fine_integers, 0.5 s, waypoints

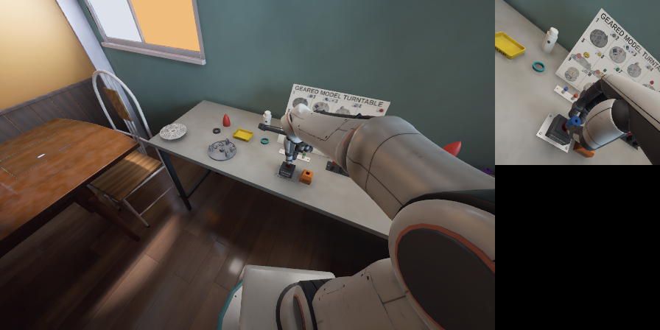R 572 25 104, 0 -1 -100, 93 -37 1, 13, tips 21 49 176, 34 84 178, 7 82 177, -14 61 80, -31 59 72. Camera 20 163 635, 68 6 -73, 8 -100 0
57192,2534,10380,25936,17611,5,1289,2127,4866,17596,3368,8359,17838,745,8211,17684,-1402,6090,7966,-3110,5947,7232

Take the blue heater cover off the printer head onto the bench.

57825,3984,12613,25946,17604,-17,33,2465,8317,16196,2994,6196,16984,796,6916,17085,-1420,6132,7937,-3033,5875,7229
